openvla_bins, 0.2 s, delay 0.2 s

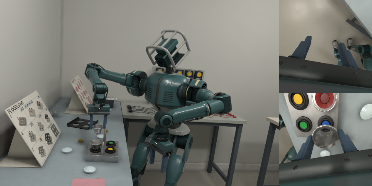R -224 181 1206, -8 98 19, -96 -2 -29, 59. L 77 310 964, -10 97 21, -58 -23 78, 66. Base. Camera 574, 9 -98 -20

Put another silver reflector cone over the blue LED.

128 128 128 128 128 128 113 128 128 128 128 128 128 152 128 128 128
